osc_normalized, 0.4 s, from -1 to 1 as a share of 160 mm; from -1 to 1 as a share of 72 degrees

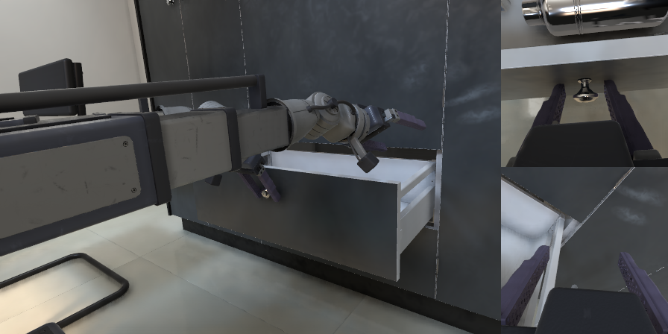R 833 -260 225, 93 -24 -30, -4 -84 54, 80. L 706 -2 100, 57 1 -82, 1 -100 0, 44. Camera 131 -504 357, 70 67 -24, 67 -74 -9

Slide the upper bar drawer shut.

[0.000, 0.000, 0.000, 0.000, 0.000, 0.000, -0.99, 0.130, -0.004, 0.000, 0.000, 0.000, 0.000, -0.10]
